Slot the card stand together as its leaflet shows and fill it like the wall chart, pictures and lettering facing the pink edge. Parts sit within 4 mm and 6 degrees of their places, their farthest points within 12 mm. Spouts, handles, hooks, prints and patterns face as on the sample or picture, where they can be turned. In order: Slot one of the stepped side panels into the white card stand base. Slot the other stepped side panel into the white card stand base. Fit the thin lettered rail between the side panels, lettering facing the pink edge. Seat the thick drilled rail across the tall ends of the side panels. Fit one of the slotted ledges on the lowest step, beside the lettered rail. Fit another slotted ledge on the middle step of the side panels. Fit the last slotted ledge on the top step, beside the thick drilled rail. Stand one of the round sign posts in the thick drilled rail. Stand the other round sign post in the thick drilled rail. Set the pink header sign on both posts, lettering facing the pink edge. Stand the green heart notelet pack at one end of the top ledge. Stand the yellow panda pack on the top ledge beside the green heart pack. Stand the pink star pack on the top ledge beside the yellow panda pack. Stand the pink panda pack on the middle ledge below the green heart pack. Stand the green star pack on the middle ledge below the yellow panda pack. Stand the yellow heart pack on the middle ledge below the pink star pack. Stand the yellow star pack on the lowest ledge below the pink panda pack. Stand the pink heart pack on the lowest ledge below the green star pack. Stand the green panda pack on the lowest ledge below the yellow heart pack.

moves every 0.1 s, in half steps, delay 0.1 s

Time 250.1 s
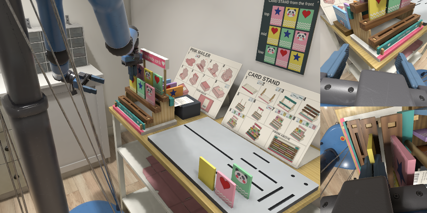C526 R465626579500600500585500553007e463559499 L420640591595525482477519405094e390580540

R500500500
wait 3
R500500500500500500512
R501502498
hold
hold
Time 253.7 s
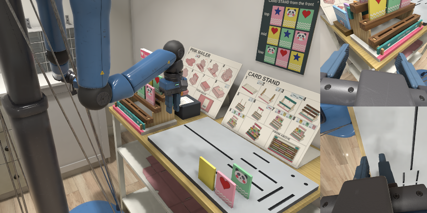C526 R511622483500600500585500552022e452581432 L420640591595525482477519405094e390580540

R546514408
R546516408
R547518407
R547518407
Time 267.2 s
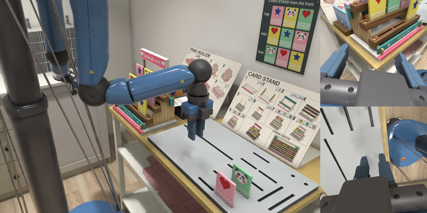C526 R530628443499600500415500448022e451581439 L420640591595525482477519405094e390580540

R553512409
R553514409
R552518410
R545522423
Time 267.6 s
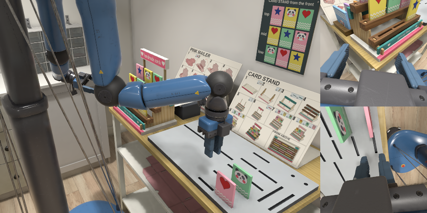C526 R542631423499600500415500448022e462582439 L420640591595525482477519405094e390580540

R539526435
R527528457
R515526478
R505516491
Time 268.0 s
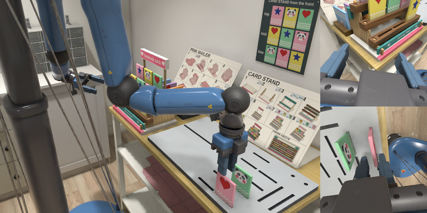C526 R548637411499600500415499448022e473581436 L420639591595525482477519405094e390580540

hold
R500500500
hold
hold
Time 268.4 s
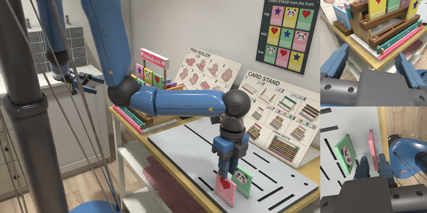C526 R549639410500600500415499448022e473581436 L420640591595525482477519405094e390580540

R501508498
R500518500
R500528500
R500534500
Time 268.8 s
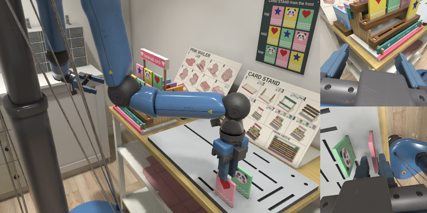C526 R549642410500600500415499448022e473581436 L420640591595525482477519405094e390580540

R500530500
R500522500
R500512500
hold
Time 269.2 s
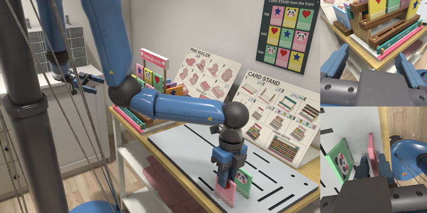C526 R549647410500600500415499448022e474581435 L420640591595525482477519405094e390580540

hold
R500498500501502498485
hold
R500500500500500500500
hold
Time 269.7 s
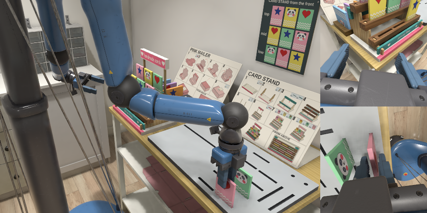C526 R549648410500600500414500449022e473581435 L420640591595525482477519405094e390580540

hold
hold
R500496500
R500484500
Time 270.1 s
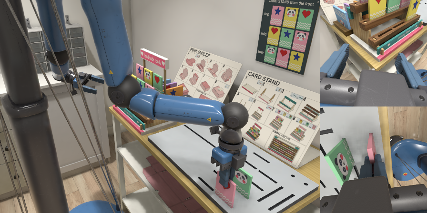C526 R549648410500600500414500448007e473581435 L420640591595525482477519405094e390580540

R500472500500500500497
R497460501
R491454514
R478458537
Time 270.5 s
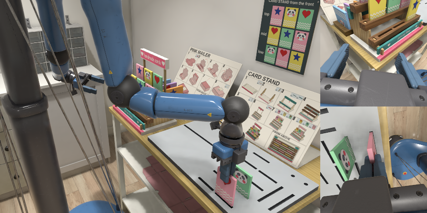C526 R549642410500600500414500448007e473581436 L420640591595525482477519405094e390580540

R466464558
R455472575
R447480585
R443486586
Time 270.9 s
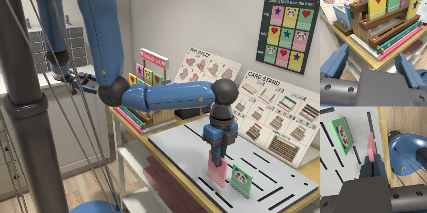C526 R543635420500600499414500448007e464582439 L420640591595525482477519405094e390580540

R443490586
R443492586
R443494586
R441496585
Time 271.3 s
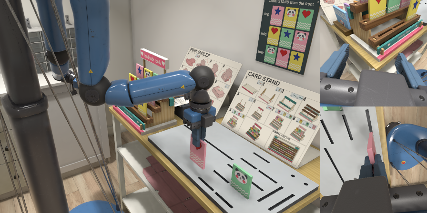C526 R531632439500600499414500448007e450581439 L420640591595525482477519405094e390580540

R440494587
R440494587502498501500
R443494586
R443494586
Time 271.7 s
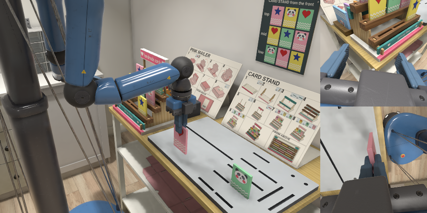C526 R517630458500600499415500448007e442579432 L420640591595525482477519405094e390580540

R440496587
R440496587
R442494587
R442494589
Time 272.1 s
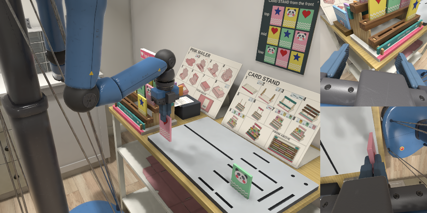C526 R503629480501600499415500447007e446579425 L420640591595525482477519405094e390580540

R443494590
R443494590
R443492590
R443494590
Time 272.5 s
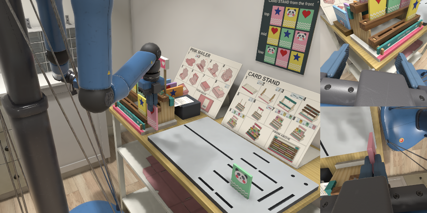C526 R490627499501600499415500448007e455581428 L420640591595525482477519405094e390580540

R445494591
R447492593
R448494594502498501500
R452496595
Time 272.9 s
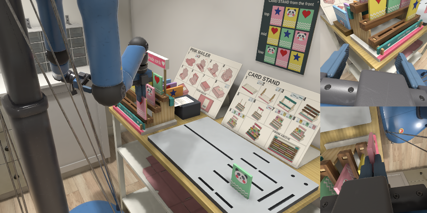C526 R477626519501600499415500448007e461582442 L420640591595525482477519405094e390580540

R456496597
R464500598
R474506595
R489512583
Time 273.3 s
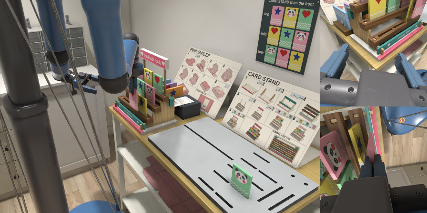C526 R468626540501600500415500447007e462579461 L420640591595525482477519405094e390580540

R502518565
R508522537
R509520516
hold
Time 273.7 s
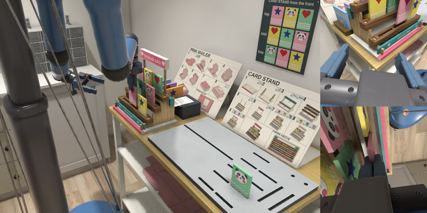C526 R467630554500600499415500447007e463575474 L420640591595525482477519405094e390580540

hold
hold
hold
R500500500
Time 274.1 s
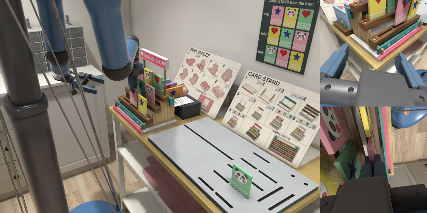C526 R467631554500600500415500447007e463575475 L420640591595525482477519405094e390580540

R500504500
R500506500
R500506500
R500506500
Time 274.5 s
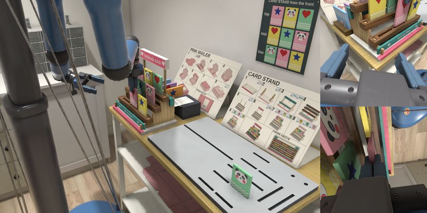C526 R467632554500600500415500447007e463575475 L420640591595525482477519405094e390580540

R500508500
R500508500
R500508500
R500508500
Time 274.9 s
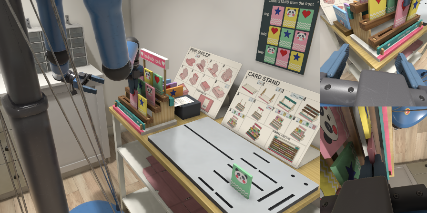C526 R467634554500600500415500447007e463575475 L420640591595525482477519405094e390580540

R500508500
R500508500
R500508500
R500508500
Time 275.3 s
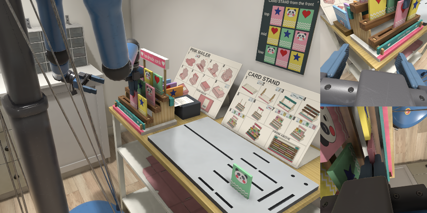C526 R467636555500600500415500447007e463574475 L420640591595525482477519405094e390580540

hold
hold
R500502500500500500512
hold
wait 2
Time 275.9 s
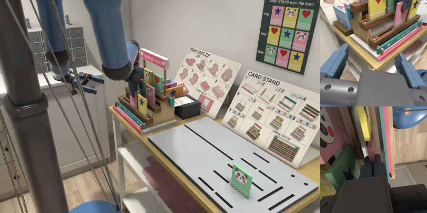C526 R467637555500600500415500447007e463574475 L420640591595525482477519405094e390580540

hold
hold
R499492497
R499476497
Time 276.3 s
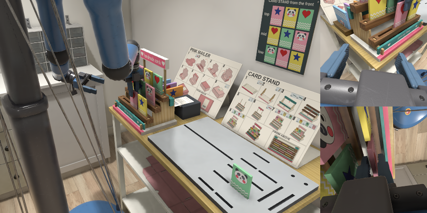C526 R467637555500600500415500447019e463574475 L420640591595525482477519405094e390580540

R501460498
R502446494
R508444479
R519458449
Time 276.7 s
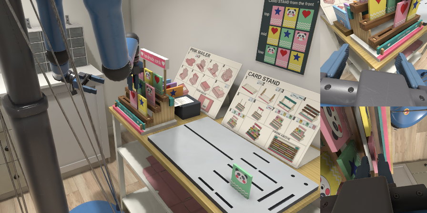C526 R468627553500600500415500447019e463575474 L420640591595525482477519405094e390580540

R530476424
R540488408
R549496403502500501503
R553502402
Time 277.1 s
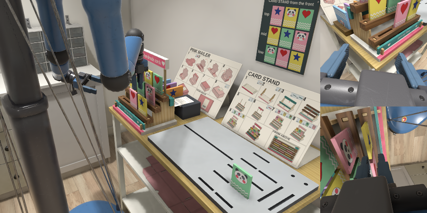C526 R475622536500600501415500447019e464579461 L420640591595525482477519405094e390580540

R556506406501500503500
R557508408
R561508409502500501500
R562508412504500501500
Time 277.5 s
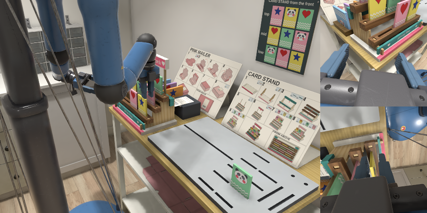C526 R488623515498600502415500447022e462582443 L420640591595525482477519405094e390580540

R565508411
R567508412502502501500
R568508414504502501500
R567508416504500501500
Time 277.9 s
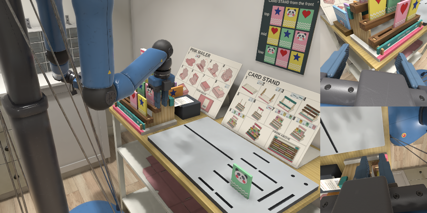C526 R502625496496600506415500448022e456581432 L420639591595525482477519405094e390580540

R570508415502500501500
R572508416502500501500
R571508417504500501500
R572508416503500503500
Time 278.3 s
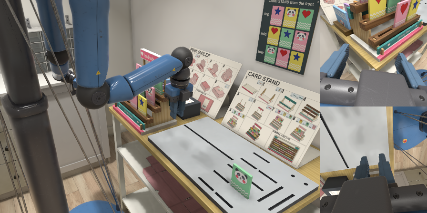C526 R517626477494599509415500448022e451581434 L420640591595525482477519405094e390580540

R572508416501500503500
R572508416502500501500
R572508416502500501500
R572508416502500501500
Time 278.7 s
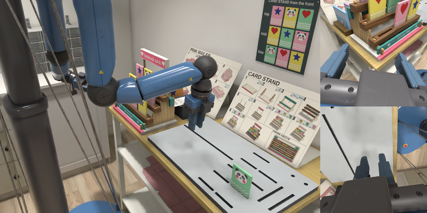C526 R532628459492599513415500448022e457582439 L420640591595525482477519405094e390580540

R572508414501502503500
R572508414
R570510413500500500500
R569514412
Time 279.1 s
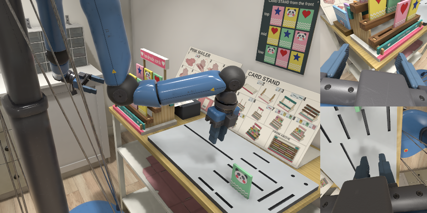C526 R548630440491599514414500448022e472581439 L420640591595525482477519405094e390580540

R565518417500500500500
R556524429
R542528443
R526528465
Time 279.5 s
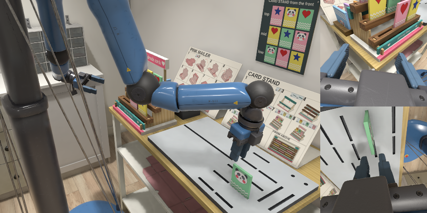C526 R560634425491598515414500448022e487577434 L420640591595525482477519405094e390580540

R513524483
hold
hold
hold
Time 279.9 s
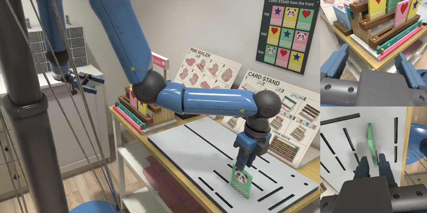C526 R563638419491598515414500448022e492576431 L420640591595525482477519405094e390580540

hold
R500510500
R500520500
R500528500
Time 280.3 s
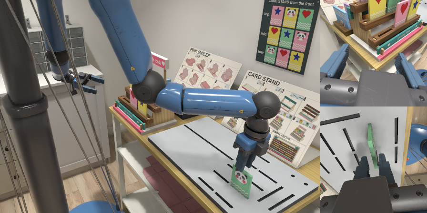C526 R563640420491598515414500448022e492576431 L420640591595525482477519405094e390580540

R502534501
R500530500
R500520500
hold
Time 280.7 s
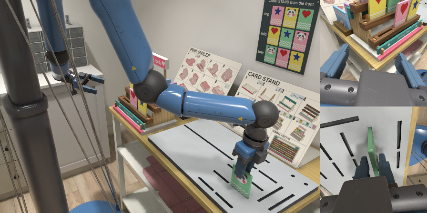C526 R563647420491598515414500448022e493576431 L420640591595525482477519405094e390580540

hold
R500500500500500500485
hold
hold
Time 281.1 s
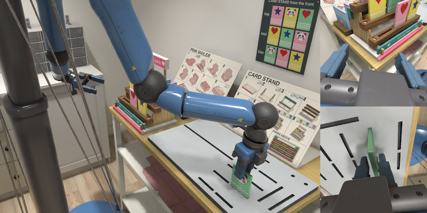C526 R563647420491598515414500448022e493575431 L420640591595525482477519405094e390580540

hold
hold
hold
R500498500
R500488500500500500497
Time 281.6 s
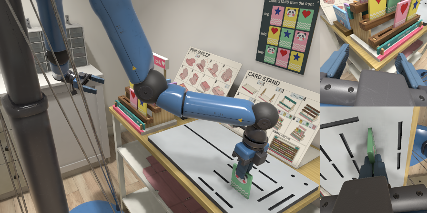C526 R563647420491598515414500448007e493575431 L420640591595525482477519405094e390580540

R500474500
R497462501
R493454508
R479456528
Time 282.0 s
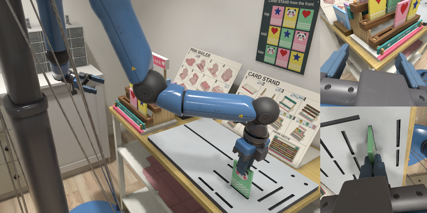C526 R563642420491598515414500448007e492576431 L420640591595525482477519405094e390580540

R462462550
R448470566
R438478575
R434486580
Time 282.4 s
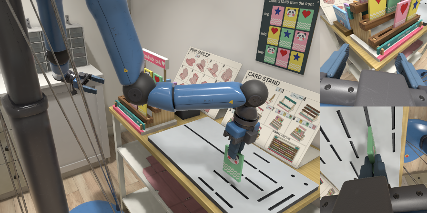C526 R556634430491599515414500448007e482579436 L420640591595525482477519405094e390580540

R432490580
R431494579
R431494577
R431494577
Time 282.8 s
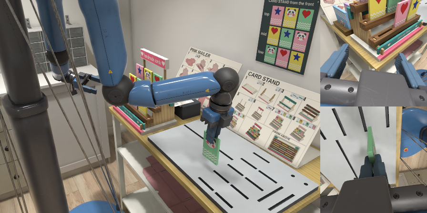C526 R541631448491599514414500448007e466581440 L420640591595525482477519405094e390580540

R431494579
R429494578
R429496576
R431496577
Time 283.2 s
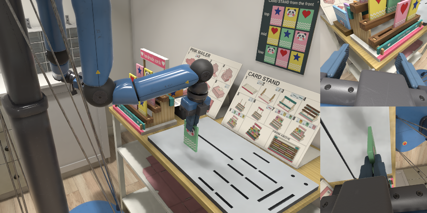C526 R525630465491599514414500448007e453581438 L420640591595525482477519405094e390580540

R431494577
R429494576502498501500
R429496578
R431494579
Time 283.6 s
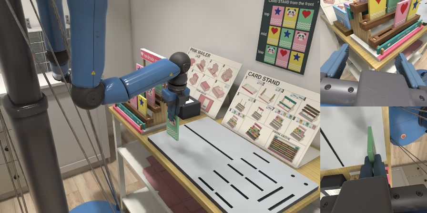C526 R509629482491599514415500448007e447580431 L420640591595525482477519405094e390580540

R431494579
R430496581
R430496581
R432494581
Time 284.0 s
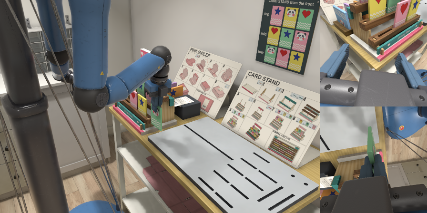C526 R495628497491599514415500447007e452580427 L420640591595525482477519405094e390580540

R434494582
R433494584
R435494585
R437494585
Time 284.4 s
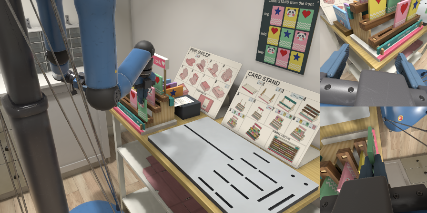C526 R478626517491599514415500447007e459581433 L420640591595525482477519405094e390580540

R438494588
R441492591
R445492593
R450494595
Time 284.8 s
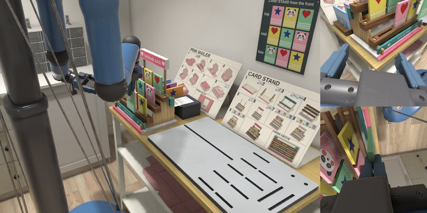C526 R464625535491599514415500447007e462581449 L420640591595525482477519405094e390580540

R456496597502498501500
R468500599
R481504599
R497510589
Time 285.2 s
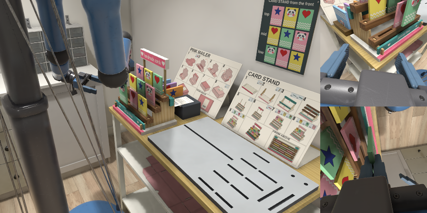C526 R454625556491599514415500447007e461577469 L420640591595525482477519405094e390580540

R510516572
R514522548
R513520524
R507512509
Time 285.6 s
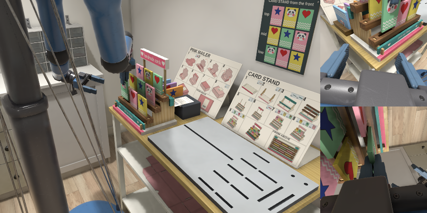C526 R454628571491599514415500447007e461570484 L420640591595525482477519405094e390580540

hold
hold
hold
hold
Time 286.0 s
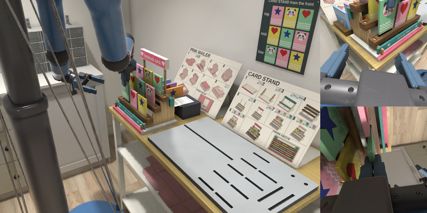C526 R455630573491598515415500447007e461570485 L420640591595525482477519405094e390580540

R502502501
R503504499
R501506498
R498506499
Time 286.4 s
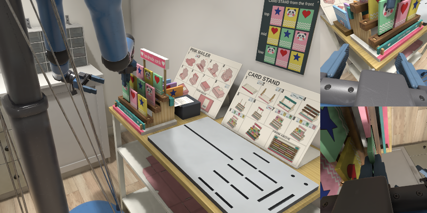C526 R456631573491598515415500447007e461570485 L420640591595525482477519405094e390580540

R500508500
R500508500
R500508500
R500508500
